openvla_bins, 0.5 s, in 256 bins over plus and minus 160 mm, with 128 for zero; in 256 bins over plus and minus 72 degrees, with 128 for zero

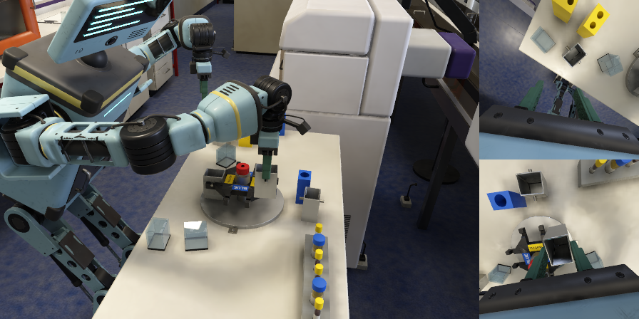R 69 24 1027, -2 86 52, -8 51 -85, 43. L -128 -237 1419, -1 86 52, 18 51 -84, 59. Base. Camera 727, 1 -86 -52

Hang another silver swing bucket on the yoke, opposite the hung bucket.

145 107 176 128 136 133 77 128 128 128 128 128 128 137 128 128 128
